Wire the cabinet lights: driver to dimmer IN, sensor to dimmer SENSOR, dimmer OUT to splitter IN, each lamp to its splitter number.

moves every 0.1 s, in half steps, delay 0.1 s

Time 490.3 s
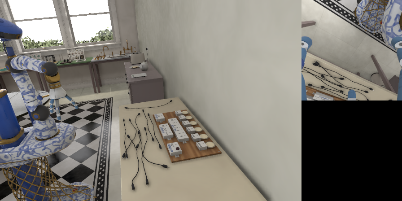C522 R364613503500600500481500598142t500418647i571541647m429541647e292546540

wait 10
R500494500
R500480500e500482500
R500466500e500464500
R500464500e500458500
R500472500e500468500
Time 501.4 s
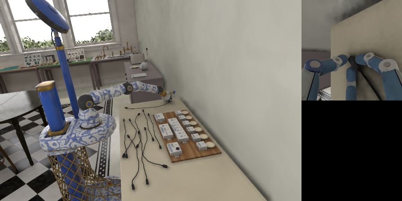C522 R534687693542567561462575445016t500483647i515506646m485506646e444621611

R500516500t500505500m503501501
Rt500505500i501505501m499505501
Rt500501499i498504500m501504500
Rt500505497i493501498m506501498
Rt500508495i488498495m511498496
Rt500510495i486497494m514497494
hold
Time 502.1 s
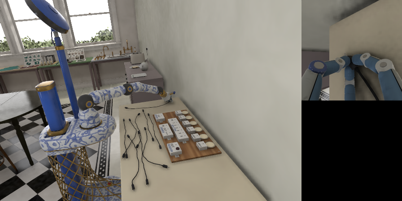C522 R534688693542567561462575445007t500489646i512502645m488502644e444623611

R500508500
R500498500
R500484500
R500470500
R498460498t500504498i485496492m514496493
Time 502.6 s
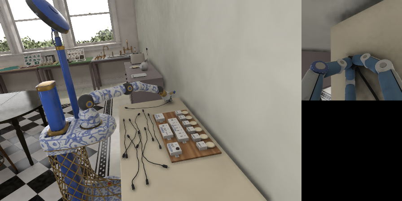C522 R534686694542567561462574445005t500493644i512503646m489503645e444622611

R500462498i485495492
R500470498
R500484500
Rm515496492
Rt500503499i485496492
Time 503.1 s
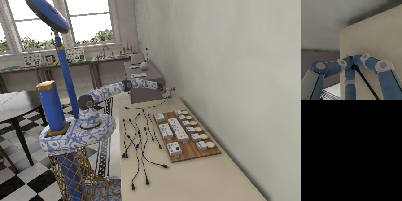C522 R534679694542567561462574445005t500493644i512503646m489503645e443615611

hold
R498494494i484496492
R492478473496498500500i484496491
R482458452490494499500
R469442437476482498500m515497492
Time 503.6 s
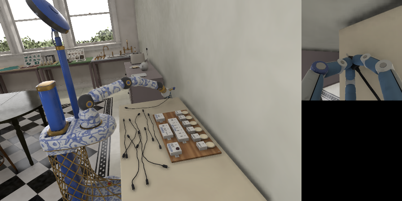C522 R533676690542568560463573443005t500493645i512503646m489503645e443610611

R463436431460468497500t500502499i485497492
R465440431448458496500
R467446431444452496500
R467450429446448494500i484497492
R464454425450446494500
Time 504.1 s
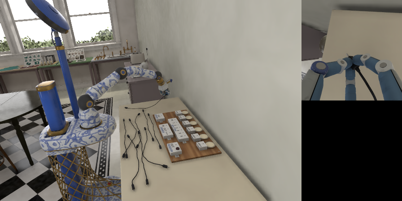C522 R523662672527586542492546412005t500493645i512504645m489503645e437589609

R462458421454444495500
R458462415456438493500m515498492
R455468408463436491500
R453472406467436489500t500501499m516498492
R453474404469434486500
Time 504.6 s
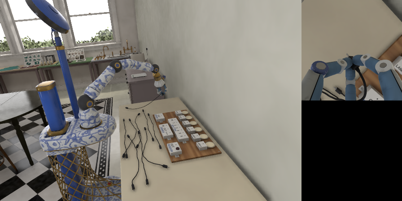C522 R512652649519596521545510411005t500493644i511504646m489504645e430574604

R453478404473434482500
R451480402473434480500t500501500
R451480402474438476500i484497491
R453482406472440472500
R455484406472440468500
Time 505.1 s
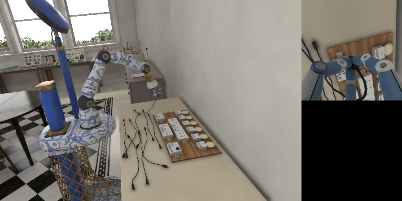C522 R499647624530595512586479453005t500492645i511504645m489504645e415554590

R463492407471444464500
R475504412469448460500
R507536440469456460500i483498491
R540570469473464466500t500506496i486495493m513495493
R551590490482476479500
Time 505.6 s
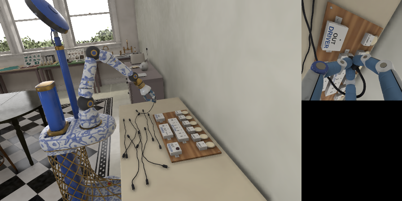C522 R495650604556582509582443505005t500493644i511504645m489504645e401544579

R544588499493490489500t500506497
R528576500
R514560501
R506536500
hold
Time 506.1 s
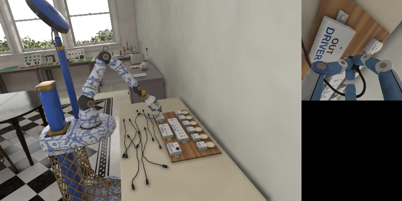C522 R503670603561579509577438514004t500494644i512504646m488503645e415556594

hold
R500500500
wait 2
R500512498496500502500
R498526496494500504500
R500522498496500504500
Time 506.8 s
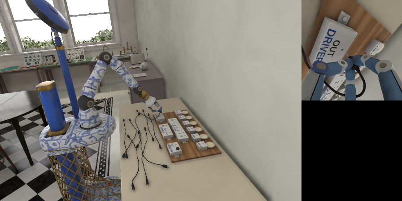C522 R503672603561579508577438514004t500494644i512504646m488503645e417557595

R502514498
R502512496
R502514498
hold
hold
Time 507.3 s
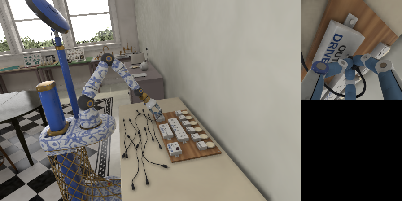C522 R504676603560580507578440516004t500494644i511504646m488503645e419560597

hold
R500506500t500507496i483493490m516494491
R498510500m517493491
R498512500m517493490
R500512500
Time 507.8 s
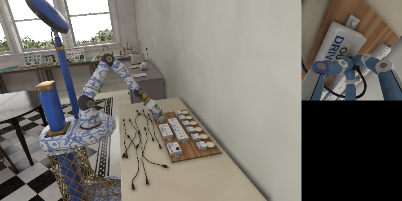C522 R503677603560580507578440516003t500495643i511504646m489504645e420561598

R500514500i483492490
R500514500
hold
R500510500
hold
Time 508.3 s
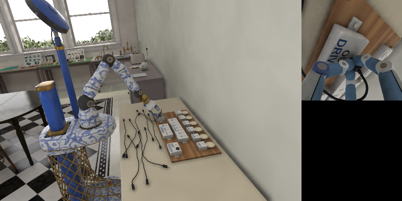C522 R503679603560580507578440515002t500497642i511505645m489504645e420562599

hold
R502504500t500502499i485493491m515494492
R502500500t500495502i493497496m508499496
R500498498t500487504i502503500m498504500
R500498500t500485504i505505501m495506501
R498494500t500488503i505506501m495507502
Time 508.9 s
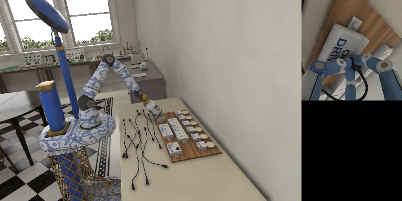C522 R503679602560580507578440516010t500489644i513506646m487505645e420562599

R496488500t500491503m496505502
R492478497t500493503i501501501m498502501
R488466499t500492502i502501500m498501500
R472446498t500497500m498501500
R454428499502502502500t500500499
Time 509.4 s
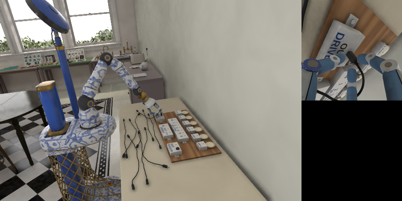C522 R501673602560580507578440516026t500477648i517510647m483510647e417558597

R442426504507510511500t500502499m499500500
R437434513512518521500
R440452522519528536500
R446468530526538548500
R449482538530542552500
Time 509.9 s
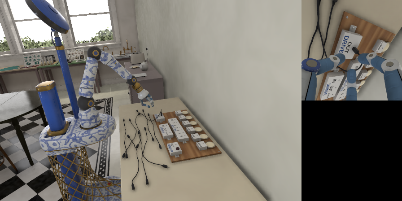C522 R485657605545589508589455496027t500478647i518511647m481511647e402545582

R448494546532540553500
R452502551534540553500
R456510549534542555500
R458516549532542555500
R458520549532540553500
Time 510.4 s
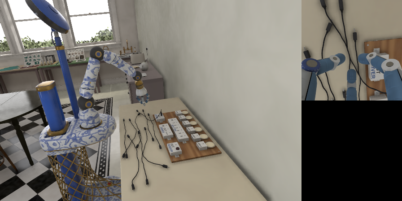C522 R471657617506597525589506455027t500478647i518511647m481511647e408546577

R460526547532540553500e547526510
R462530545532542553500
R464538545532542553500
R467544542532542551500
R469556540529538546500
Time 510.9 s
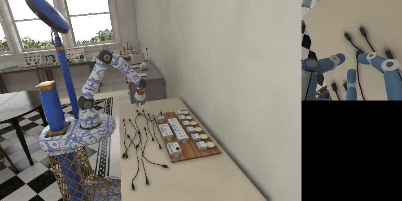C522 R460664630477581553552556436027t500478647i518511647m481511647e421553579

R471566538523530538500
R480564529514518521500
R489556519507508509500
R493534510
hold
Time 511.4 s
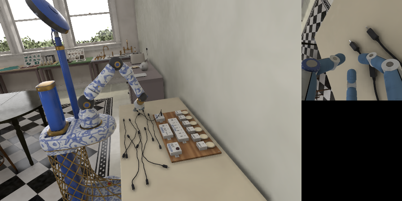C522 R454678638471567568526574438027t500478647i518511647m481511647e436565580

hold
hold
R496508524500502500500
R493516546500506500500
R490522549500508500500
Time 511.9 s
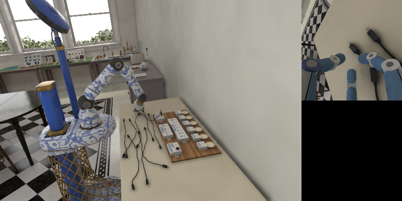C522 R454680642472567569525574438027t500478647i518511647m481511647e437566581

R491524541500506500500
R494522528500504498500
R497522516t500503500i498499500m503498500
R498520506t500505500i496497500m505497500
R500518502t500505500
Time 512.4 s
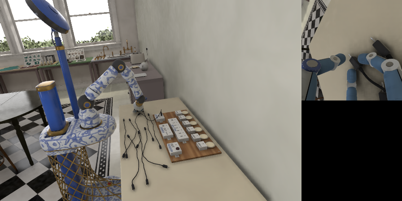C522 R452686650475567570523574437024t500480647i518510646m483509647e439571586

R500516500t500505500i496499500m505499500
R498516502t500505500i496501501m505501501
R498512502t500505500i496502501m505502501
Rt500501499i500506501m501505501
Rt500505497i494504498m506503498
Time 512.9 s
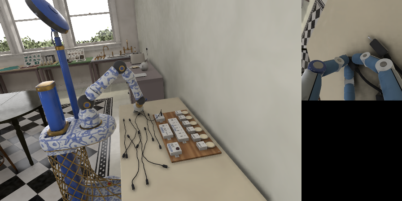C522 R452688650476567570523574437010t500486647i513501645m488501646e441573586

Rt500509495i489501495m510500495
Rt500511495i486499495m513499494
Ri487499495
hold
hold
R500496502
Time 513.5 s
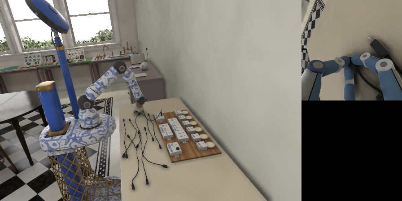C522 R452688650476567570523574437008t500487646i512501644m489501644e441573586

R500482502
R500470500t500507496i488497494m513497493
R498462498t500504498i487495493m514495492
R498464500t500503498e478474500
R500470500
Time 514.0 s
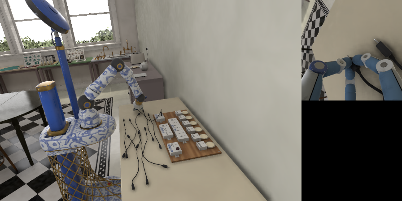C522 R452682650476567570523574437006t500491644i512503645m489503645e437569585

R500482500i487496493
Rt500503499m514496492
Ri486496493
hold
R502496496m515496492
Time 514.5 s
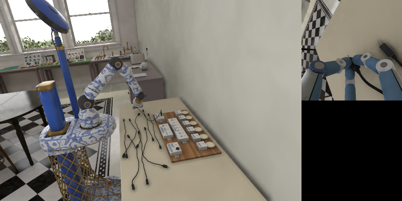C522 R452679650475567570523574437006t500491644i512503645m489502645e435566585

R512480477
R522460452496496496500
R532440428491488485500
R538428417484478475500i486496492
R545426409479468464500
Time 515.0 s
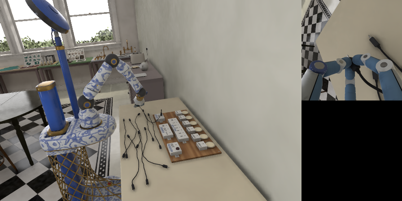C522 R457669639477572566532569435006t500491644i512503645m489502645e430560580

R549428403473462458500t500502499
R552434400471460456500
R552442400471460454500m515497492
R554448396471460454500
R556456394471460454500i485497492
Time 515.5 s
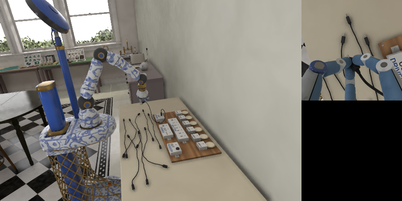C522 R471653612492591541574533442006t500491645i512503645m489502645e415548572

R558460394469460454500
R558462394469460454500
R556464392471462454500i486497493
R558466392471462454500
R560468392469460454500
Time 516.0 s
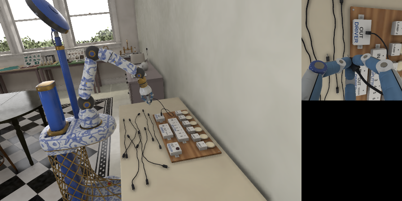C522 R487643583521596520594485471006t500491644i512503645m489502645e405542565

R566474399471460454500
R576500424473462456500t500501499i485497492m516497491
R580532450475468460500
R562576475482478471500
R533606492491488483500t500502500i486497493m516498492
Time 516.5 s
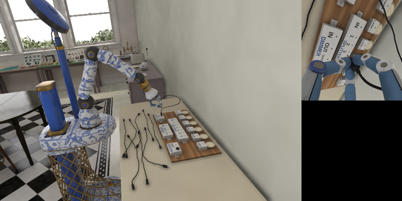C522 R507644563551585511585448509006t500490644i512503645m489502645e407543560

R512614497
R504604500
R502584502i485497492
R502560502
R500534502
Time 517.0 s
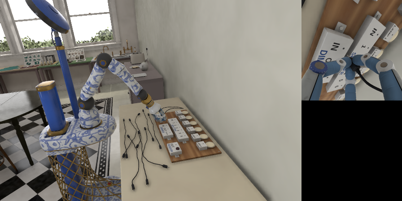C522 R510669563555583510582444513006t500491645i512503645m489503645e426553547

hold
hold
hold
hold
Rm516498491
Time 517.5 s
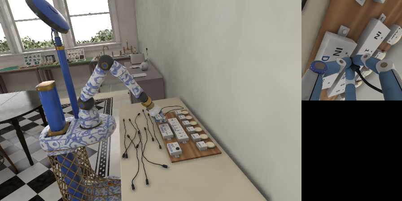C522 R510672563555583510582444513006t500491645i512503645m489503645e429555543

hold
R500500498
R506508498498500504500
R510514497498500506500
R512514499m517497491
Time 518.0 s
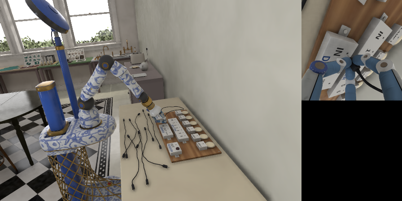C522 R510673563554584510583445513006t500491645i512504645m489503645e429556544

R506510496i484497491
R502510498
R502512500
R502510500
hold
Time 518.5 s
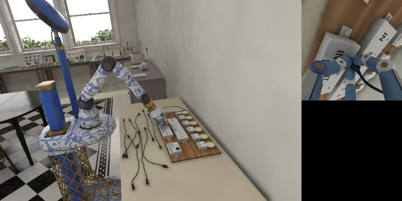C522 R512676562553584510583446513006t500491645i512504645m489503645e432558545

R500502498
hold
hold
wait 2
R500506500t500502499i481495489m520496488
R498510500t500503499i480494488m522495487
